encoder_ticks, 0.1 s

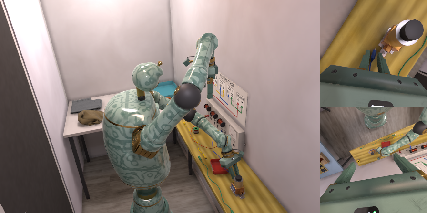R joints 150 23 -99 84 -92 140 -168, 333 -101 587, 0 0 -100, 0 100 0, 110. L joints 63 5 -84 71 74 -69 -155, 503 -79 37, 24 -35 -91, -87 -49 -4, 22. Torso joints 432. Base. Camera 80 -1139 1072, 3 89 -46, 99 -8 -8
3756,2306,926,2999,999,3641,135,110,2760,2109,1097,2853,2887,1268,287,22,432,0,0,2048

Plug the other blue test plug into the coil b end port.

3756,2306,926,2999,999,3641,135,110,2751,2105,1094,2841,2878,1283,277,22,432,0,0,2048
